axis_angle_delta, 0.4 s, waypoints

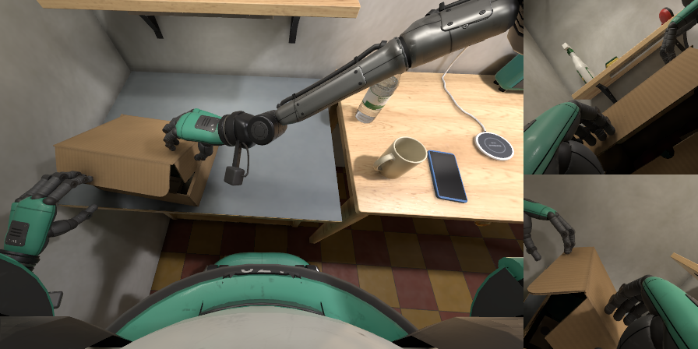R 386 175 162, 10 49 -87, 23 84 50, 42, tips 15 18 125, 21 76 126, 4 75 125, -12 76 122, -28 78 109. L 288 386 134, 75 -13 -64, -63 11 -76, 58, tips 15 -10 124, 21 -83 125, 4 -84 125, -12 -84 121, -27 -86 110. Base. Head 0 55. Camera 127 0 545, 46 0 -89, 0 -100 0

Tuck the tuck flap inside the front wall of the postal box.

right position: 0.0 0.0 0.0; rotation: -0.34 0.11 -0.94 0.5; gripper: 4.2; thumb: 0.0 0.1 0.0; index: 0.0 -0.1 0.0; middle: 0.0 0.0 0.0; ring: 0.0 0.0 0.0; little: 0.0 0.0 0.0
left position: 0.7 -0.1 -0.8; rotation: -1.00 -0.03 -0.03 0.5; gripper: 5.8; thumb: 0.0 0.0 0.0; middle: 0.0 0.0 0.0; ring: 0.0 0.0 0.0; little: 0.0 0.0 0.0
base: 0.0 0.0 0.0
